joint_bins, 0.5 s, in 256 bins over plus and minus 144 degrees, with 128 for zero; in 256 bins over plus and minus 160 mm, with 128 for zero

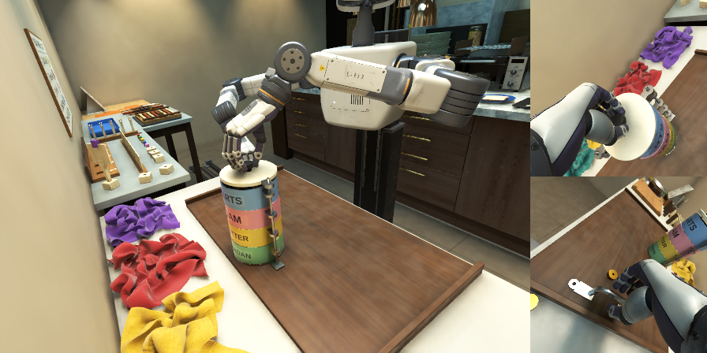R joints 74 63 -84 111 103 -55 -40, 465 -186 76, 0 0 -100, 17 99 0, 28, tips 15 25 124, 21 68 125, 4 68 125, -13 69 122, -28 71 109. L joints 90 30 -73 80 74 -70 19, 676 93 250, 3 -1 -100, -86 51 -3, 17, tips 15 -31 124, 22 -62 125, 3 -65 125, -12 -60 122, -27 -61 110. Torso joints 646. Base. Camera 1019 556 488, -58 -69 -43, -73 68 -10

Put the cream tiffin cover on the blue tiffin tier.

128 128 128 128 128 128 128 75 128 128 128 128 128 128 128 128 128 128 128 128 128 128 128 127 128 128 128 128 129 128 5 128 128 128 128 128 128 128 128 128 128 128 128 128 128 128 128 128 128 128
